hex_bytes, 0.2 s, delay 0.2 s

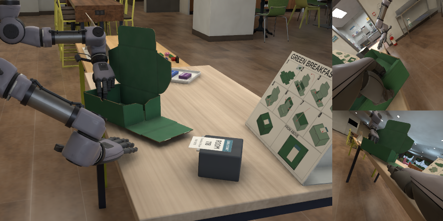R -172 571 1029, -1 92 38, 44 -34 83, 30, tips 55 104 74, 30 143 97, 5 154 102, -20 144 98, -45 124 84. L -250 499 1457, 2 100 -9, -36 9 93, 11, tips 14 -32 124, 22 -59 124, 5 -57 123, -12 -43 54, -28 -41 51. Base. Camera 1345, 0 35 94, 100 -1 0

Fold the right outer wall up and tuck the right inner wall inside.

800800800800800800B1B8008008008008008008008008008008008008008008007FB7E97D68497DD7D1ADB8008228088017CC8018007DE80C80082885480080081A800800800
